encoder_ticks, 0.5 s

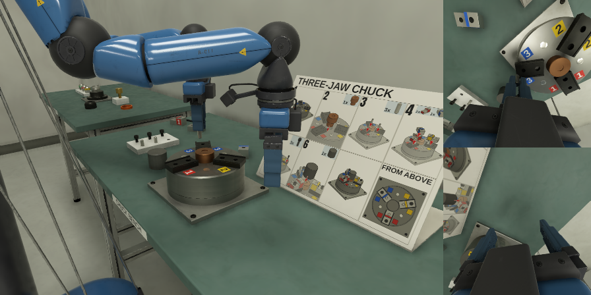R joints 15 17 79 0 -95 13, 524 -334 143, 0 0 -100, -47 -88 0, 94. L joints -32 13 84 0 -98 3, 452 -17 147, 0 1 -100, -49 -87 -1, 10. Torso joints 845. Base. Camera 276 -839 398, 26 90 -35, 96 -29 -3
2218,2236,2947,2047,962,2197,94,1682,2201,3006,2045,932,2077,10,845,0,0,2048

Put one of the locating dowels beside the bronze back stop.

2218,2236,2948,2048,962,2197,94,1573,2387,2721,2049,1036,2009,0,845,0,0,2048
